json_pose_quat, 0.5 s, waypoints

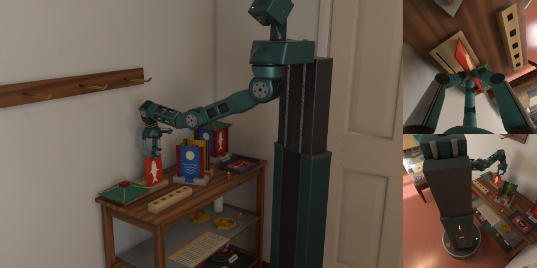R 343 -516 161, 9 15 -99, 59 79 17, 0, tips 0 -7 151, 10 6 153, -6 3 152. Base. Camera 1048 1234 782, -47 -84 -26, -87 49 -1
{"arm": {"position": [0.343, -0.516, 0.161], "rotation": [0.018, 0.313, 0.946, 0.084], "gripper": 0.000, "thumb": [0.000, -0.007, 0.151], "index": [0.010, 0.006, 0.153], "middle": [-0.006, 0.003, 0.152]}, "base": [0.000, 0.000, 0.000]}

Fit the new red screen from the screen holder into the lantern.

{"arm": {"position": [0.344, -0.518, 0.189], "gripper": 0.008, "thumb": [0.000, 0.008, 0.143], "index": [-0.013, -0.008, 0.137], "middle": [0.012, -0.007, 0.138]}}
